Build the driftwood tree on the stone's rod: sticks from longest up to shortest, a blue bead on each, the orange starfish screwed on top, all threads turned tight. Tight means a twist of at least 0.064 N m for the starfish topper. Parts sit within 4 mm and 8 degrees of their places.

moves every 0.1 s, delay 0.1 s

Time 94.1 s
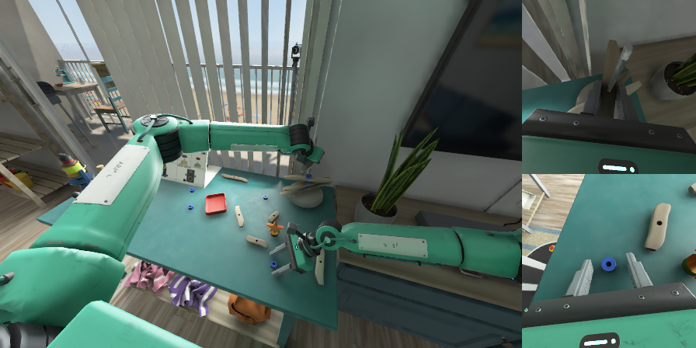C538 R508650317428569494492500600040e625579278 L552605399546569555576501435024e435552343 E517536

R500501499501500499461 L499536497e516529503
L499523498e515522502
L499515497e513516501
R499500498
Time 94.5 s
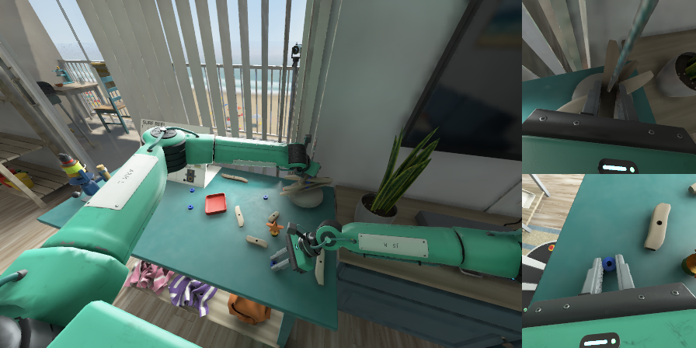C538 R508651317428569495492500600021e625579278 L552616399546569555576501435024e436558344 E517536

L500502498
L500501498499500500500
hold
hold
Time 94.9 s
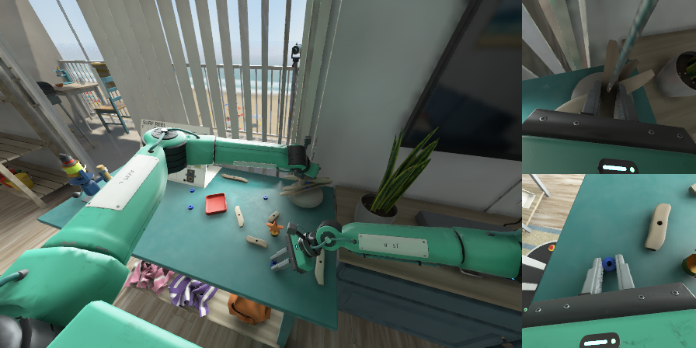C538 R508651317428569495492500600021e625579278 L552616399547569555576500435024e436558344 E517536

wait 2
L499502498
R498501499
L499503498
hold
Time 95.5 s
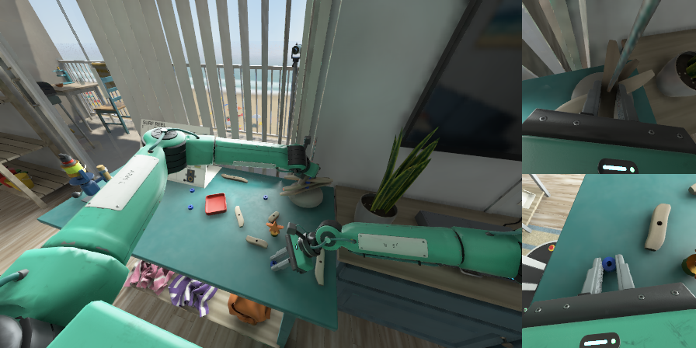C538 R508651318428569495492500600021e625579278 L552617399547569555576500435024e436558344 E517536

R499501499
hold
L499500498500500500500
hold
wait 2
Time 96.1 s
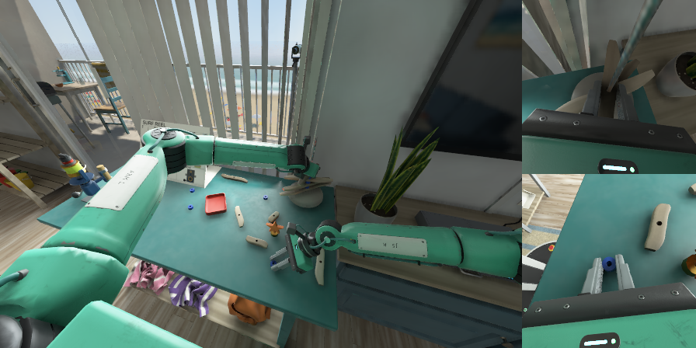C538 R508651318428569495492500600021e625579278 L552616399547569555576500435024e436558344 E517536

hold
R499494499 L500502497500500500528
R500486500500501500500
R502475505500506500500 L497498494500500501500
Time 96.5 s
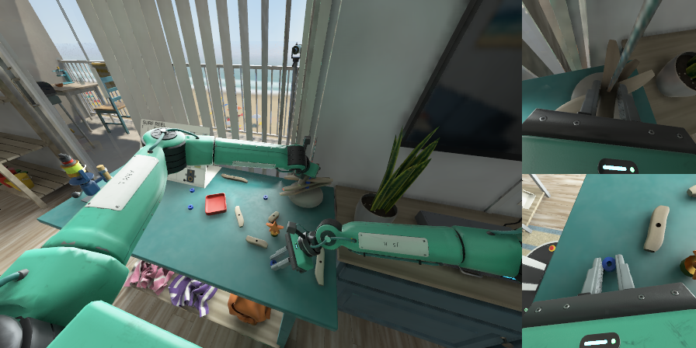C538 R508649318428569495493500600021e625578278 L552617399547569555576500435038e436558344 E517536

R504466511500510500500 L492491490
R507465518500514499500 L482482488500498500500
R510468524500518499500e503476499 L471476491500495500500
R511472527500519500500e501477499 L460477503500491500500e485492498
